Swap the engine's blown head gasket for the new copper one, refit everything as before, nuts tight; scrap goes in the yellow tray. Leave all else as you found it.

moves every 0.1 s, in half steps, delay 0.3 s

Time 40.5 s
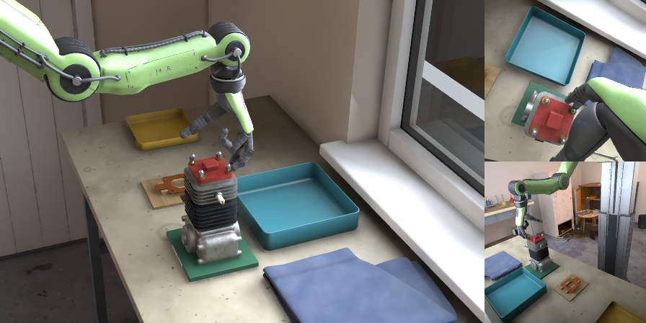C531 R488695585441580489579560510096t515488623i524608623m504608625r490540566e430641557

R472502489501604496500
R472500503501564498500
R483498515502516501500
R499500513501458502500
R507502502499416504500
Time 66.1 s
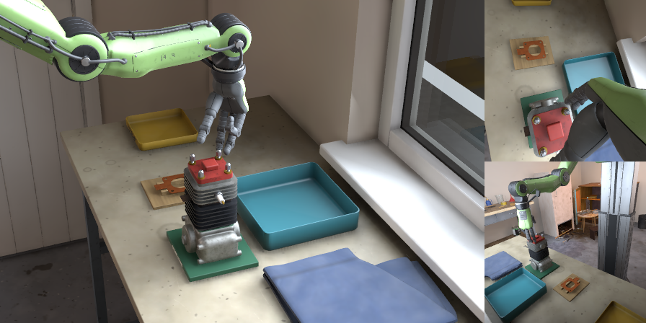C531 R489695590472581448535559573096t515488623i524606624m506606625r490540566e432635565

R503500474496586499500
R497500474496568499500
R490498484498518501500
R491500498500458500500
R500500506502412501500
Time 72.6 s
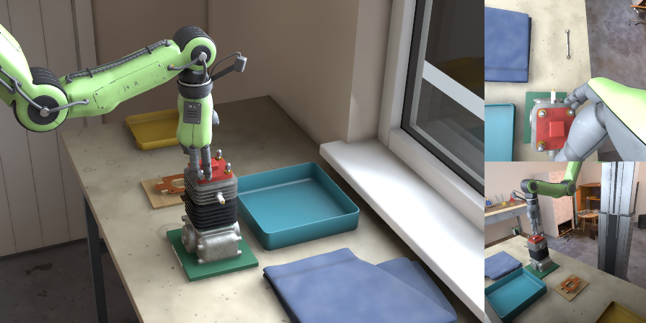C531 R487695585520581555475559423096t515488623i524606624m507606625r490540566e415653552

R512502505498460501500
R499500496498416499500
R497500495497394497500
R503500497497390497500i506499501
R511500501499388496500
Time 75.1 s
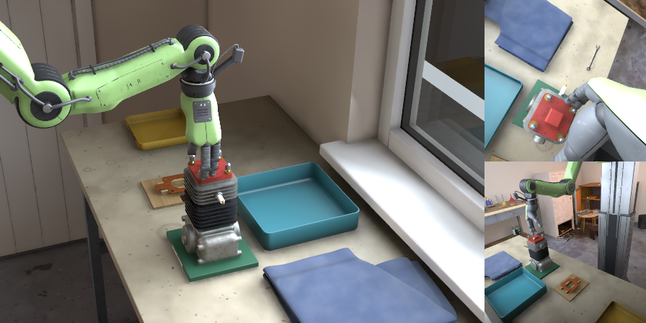C531 R485695587487582556517558420096t515488623i524605624m504608625r490540566e418651552

R487498520509600502500
R504500524505562503500
R515502517502516501500
R510500506499460498500
R499500496498416499500
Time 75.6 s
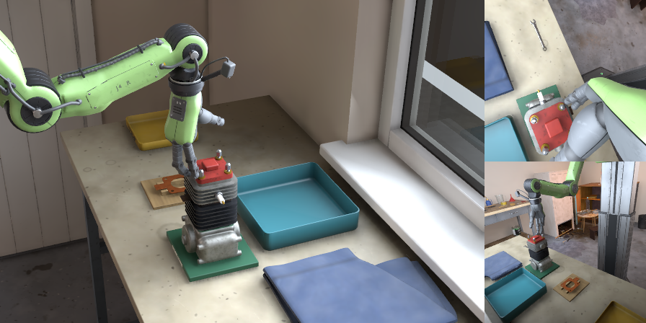C531 R485695586539580546448560439096t515488623i524606624m506606625r490540566e413654554

R498500492496396499500
R505500497497390497500i503498501
R509500504499388496500i506496502
R508502508499402498500i504493503
R517500495497476497500m503499500
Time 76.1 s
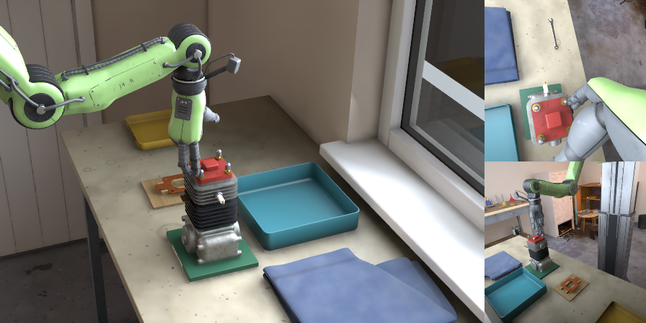C531 R484695588518581556474559424096t515488623i519609623m506606625r490540566e415653554

R523500479498556494500i499500500
R507502480501598496500m504498501
R486500487503608497500m502500500
R479498506506608500500i500501500m501500500
R483498521507600502500m499500500
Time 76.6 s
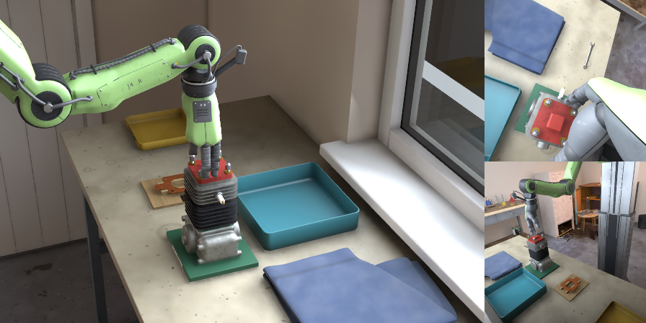C531 R486695587491582557513558419096t515488623i524605625m505607625r490540566e418651552

R500500525505562503500
R515500517502516501500
R511500503498460499500
R501500496498418499500
R497500495497396497500
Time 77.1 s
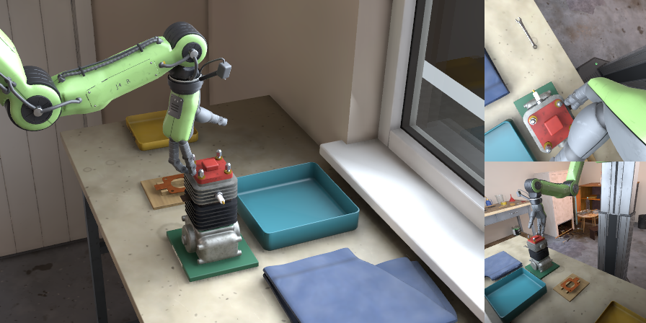C531 R485695587541580544445561443096t515488623i523605625m507606625r490540566e413653555

R503500497497390497500i504501500
R512500499497388497500
R520500499499400496500i509502500
R537500484498474492500i513503500m502501500
R552498471499552488500i517504500m502502500
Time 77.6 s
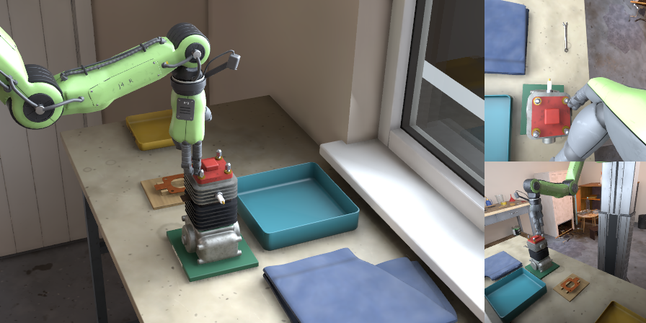C531 R483695589507581559489559420096t515488623i515604624m505606625r490540566e415653554

R540498471501594487500i518509498
R522494473501596489500i520514497m502500500
R512500474502560491500i521514496m502499500
R512506482500520494500i516509496m503499500
Ri498499500
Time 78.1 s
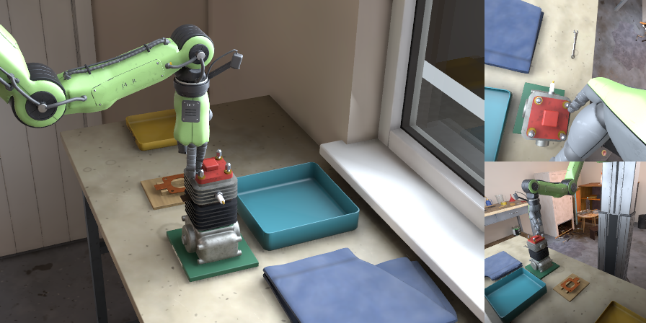C531 R483695587507582557487557419096t515488623i512597626m503607625r490540566e416652553

R498496501499498498500i492496502m501500500
R495498503499506498500i492498501
R493500512504542501500
R494500522507574502500
R504498522505558503500
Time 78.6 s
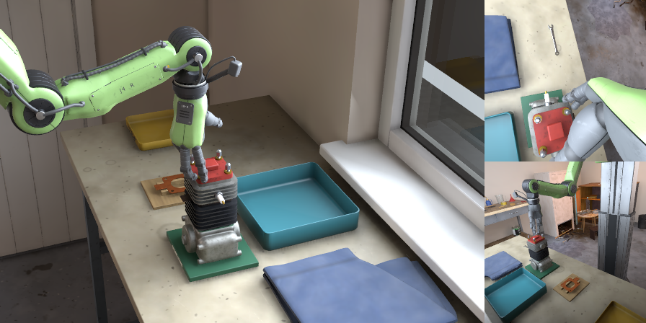C531 R486695584525581553468559426096t515488623i528605624m506606625r490540566e414654552

R513498517502516501500i500501500
R508500506498460499500
R499502498498416499500
R498502494497396497500
R503500497497390497500i503497501
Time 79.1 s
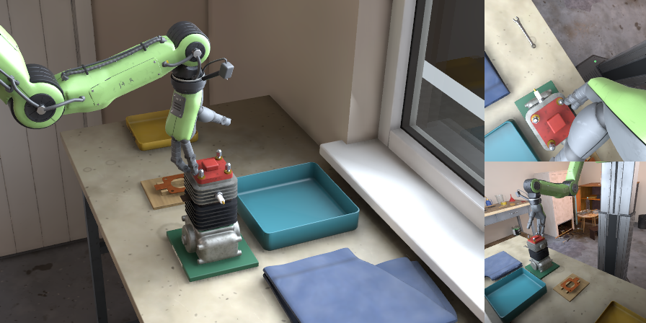C531 R487695588542580543443560444096t515488623i524606624m506606625r490540566e414653555

R509500504498388499500i506494502
R508502508498402501500i504492503
R515502496499476496500i501498501
R521500480498554494500i500501500m503499501
R504502478501598496500i499502500m503498501
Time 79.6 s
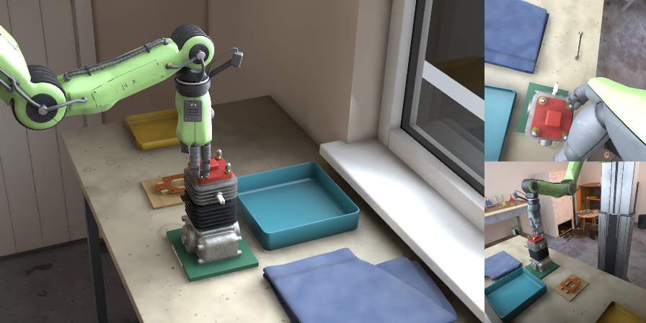C531 R484695588495581558506559419096t515488623i523606624m503607625r490540566e417652553

R486500485503610497500m501499500
R477498506506610500500
R483498523509598502500
R502500524505562503500
R515500517501516502500
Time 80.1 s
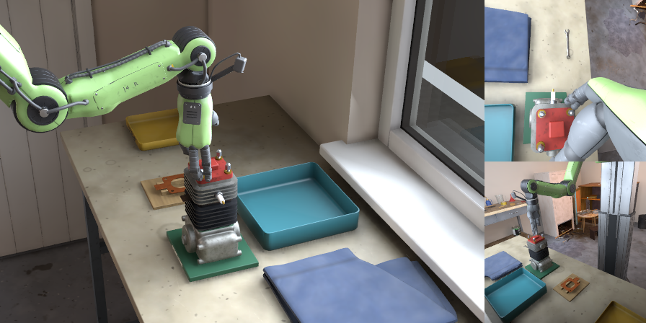C531 R487695585514581556483558420096t515488623i524606624m507606626r490540566e415653551

R511500503498460501500
R499502496498416499500
R498500494497396497500
R503500497497390497500
R511500501499388496500i508501500m500501500
